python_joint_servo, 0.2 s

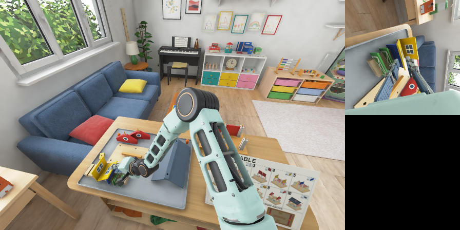R joints -26 60 29 115 -22 -33 58, 318 541 112, 12 79 -60, -1 61 79, 24. Torso joints 443. Base. Camera 3 154 811, 75 17 -63, 22 -98 0
arm.servo_j([-0.451, 1.053, 0.510, 2.014, -0.391, -0.579, 1.016])
arm.gripper.move(0.024)
torso.move(0.443)
base.move(0.000, 0.000, 0.000)

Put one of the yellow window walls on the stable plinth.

arm.servo_j([-0.463, 1.077, 0.506, 1.994, -0.382, -0.593, 1.012])
